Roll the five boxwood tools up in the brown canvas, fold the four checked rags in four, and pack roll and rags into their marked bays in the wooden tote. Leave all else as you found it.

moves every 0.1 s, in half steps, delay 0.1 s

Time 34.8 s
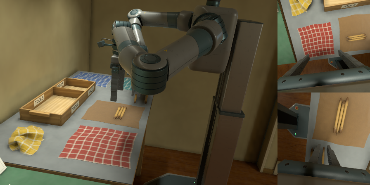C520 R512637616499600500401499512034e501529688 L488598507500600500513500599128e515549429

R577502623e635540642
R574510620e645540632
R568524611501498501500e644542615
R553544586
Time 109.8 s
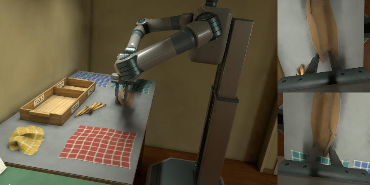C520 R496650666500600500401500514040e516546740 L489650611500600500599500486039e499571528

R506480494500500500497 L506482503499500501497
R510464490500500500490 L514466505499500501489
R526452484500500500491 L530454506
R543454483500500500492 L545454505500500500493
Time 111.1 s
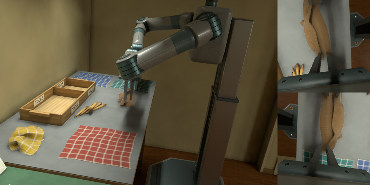C520 R506643663500600500401500514022e516543740 L499643612500600500599500486021e499571527

hold
R501512523 L514512494
R501524545500500500497 L527524489
R501538557500500500497 L534538488
R500542552 L532542489
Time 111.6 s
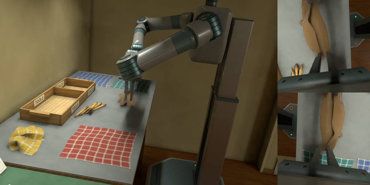C520 R506644665500600500401500514021e517543742 L500644611500600500599500486021e500572527

R502540535 L522540494
R500534520 L514534494
R502524507 L506524497
hold
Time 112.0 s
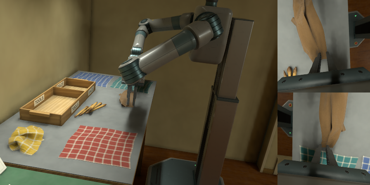C520 R506650671500600500401500513019e521546746 L504650610500600500599500486021e503575526

hold
hold
hold
R503504500500500500497 L501506499501500499496
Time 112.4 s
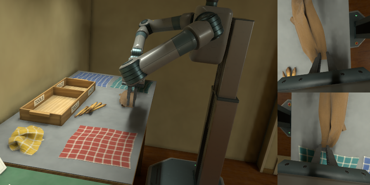C520 R506652672500600500401500513019e522547747 L504651610499600500599501486022e503576526

hold
hold
hold
R506504500501500499495 L503506500499500499495
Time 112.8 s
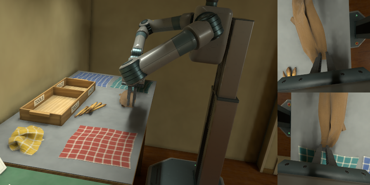C520 R506652672499600499401499513016e522547747 L504651610499600500599501486018e503576525

hold
L503506500
hold
R506504500501500499497 L501504499501500499496
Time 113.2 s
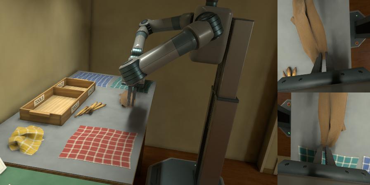C520 R506652672499600500401499514012e522547747 L504651610499600500599501486013e503576526

hold
hold
hold
R506504500501500499497 L503506500500500497497
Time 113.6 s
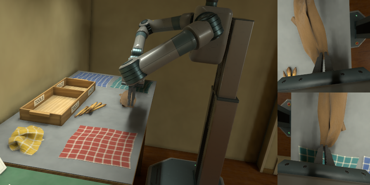C520 R506652672499600500401499514007e522547747 L504651610499600500599501486008e503576526

hold
R507504498500500497507 L503506500500500497507
hold
L501506499500500500500
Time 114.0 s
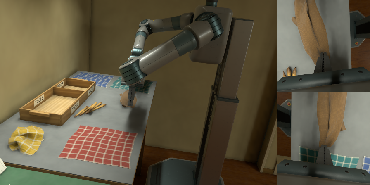C520 R506651672499600500401499514000e522547747 L504651610500600500599500486002e503576526

hold
R503504500500500500495 L501506499500500500495
hold
R504504498 L501506499
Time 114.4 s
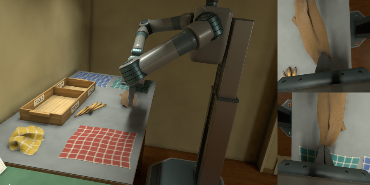C520 R507651672500600500401500514000e522547747 L504651610499600500599501486000e503576526

hold
hold
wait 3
R504490498501510499510 L503490500501488499510
R504476496501522499516 L504476501501478499516
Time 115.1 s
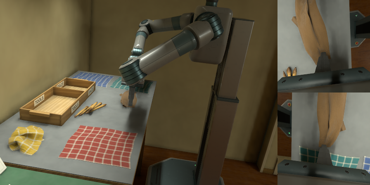C520 R507651672499600499401499514000e522547747 L504651610499600500599501486000e503576526

R504464493501536499500 L507466504500464500500
R505460489500544500503e497490500 L509462505500456500503
R508468488500550500500e499496499 L510470504500450500500
R507478490500552500500 L509480503500448500500
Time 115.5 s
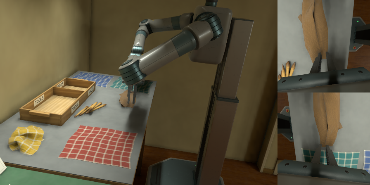C520 R507647671500600500405500531019e522547747 L504647611500600500600500504019e503576526

R507488493500552500500 L507488501500448500500
R505492491500552500505 L504492501500448500505
R504494493500552500500 L504492501500448500500
R505494491500552500503 L506494503500448500503e507514504
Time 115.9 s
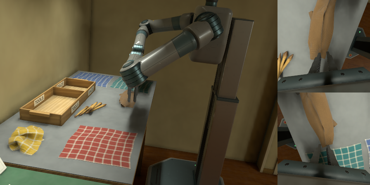C520 R508645669500600500417500555024e522547747 L505645611500600500595500531024e504578526

R505494491500552500500 L506494503500448500500
R507494493500552500500 L504494501500448500500
R505494491500552500500 L504496501500448500500
R507496490500554500505 L504496501500448500505
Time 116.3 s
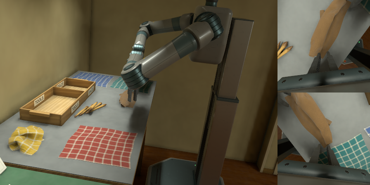C520 R508644668500600500435500576027e523550747 L506644611500600500583500555027e506581527

R507496490500554500500e500516492 L506496503500448500500
R505496489500552500503 L506496503500446500503
R507496490500552500500 L506496503500446500500
R507496490500552500500 L506496503500448500500
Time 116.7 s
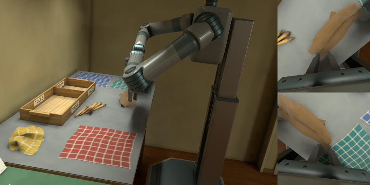C520 R509644667500600500458500591035e524553747 L506644612500600500565500576035e508584527

R507496490500552500500 L506496503500448500500
R507496490500552500505 L507496501500448500505
R507496490500552500500 L506494503500448500500e502504504
R507496490500552500500 L506494503500448500500e492492503
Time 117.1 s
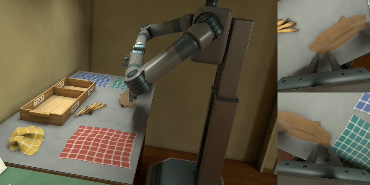C520 R510643666500600500481500598040e525556746 L507644612500600500545500589040e510588528

R507496490500548500500 L506496503499452501500
R504496493501542501500 L504496501500458500500
R503496494500528500500 L504496501500472500500
R503498497500516500503 L503498500500484500503
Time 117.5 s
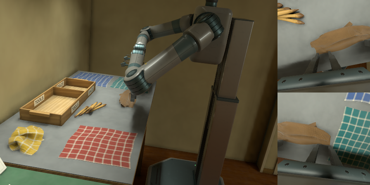C520 R510643664500600500509500600040e525559746 L507643612500600500518500598040e510587529

hold
R501498499
hold
hold
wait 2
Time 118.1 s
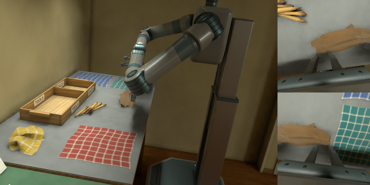C520 R510643664500600500514500599043e525559745 L507643612500600500514500599043e510588529

R496518499 L497516497
R490534496e498512490 L494534497
R490544496 L493544496
R493540496 L494540497
R497534497 L499532499
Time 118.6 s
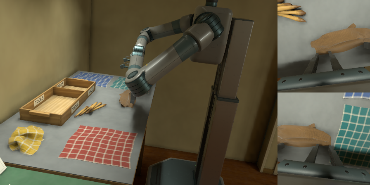C520 R509647663500600500514500599043e525561744 L507647612500600500514500599043e511589528

R500526500 L500526500
R500516500
hold
L501502499500500500497
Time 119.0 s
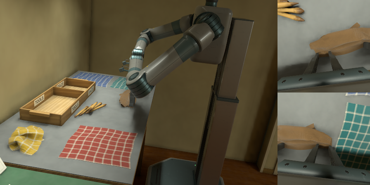C520 R509651663501600500513500599043e526563743 L506651612500600500514500599043e513590528

R501500499500500500497 L501500499500500500496
R503500500500500500496 L501500499500500500509
hold
R503500500501500501503
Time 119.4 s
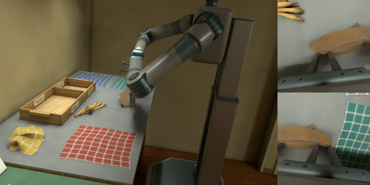C520 R508652663500600500513500599039e526563743 L506652612500600500514500599039e513590528

hold
hold
R501500499500500500500
hold
